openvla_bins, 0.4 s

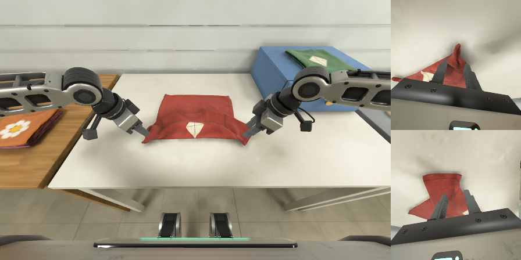R 187 -2 458, -31 48 82, -40 72 -57, 39. L -188 -3 458, 22 42 88, -71 -55 44, 39. Base. Head 0 52. Camera 1215, 0 -62 -78

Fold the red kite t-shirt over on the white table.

117 101 135 125 130 118 91 136 105 132 123 134 148 91 128 128 128 128 128
